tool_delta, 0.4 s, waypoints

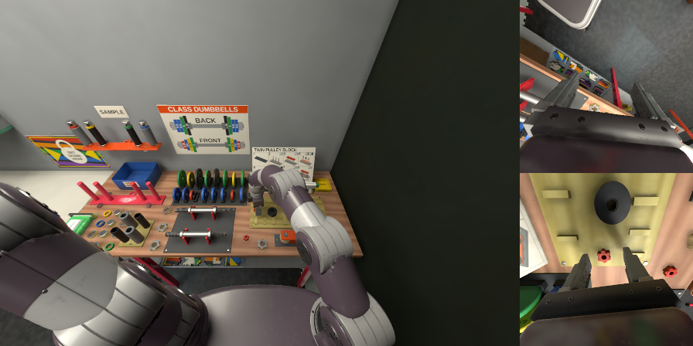R -12 752 508, 0 100 0, 18 0 -98, 59. L -401 638 140, 1 100 0, -91 0 -42, 94. Base. Camera 1540, 0 70 71, 100 0 0

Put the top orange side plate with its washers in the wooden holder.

R587607451500500512500 L501500500500500500500 B500500500
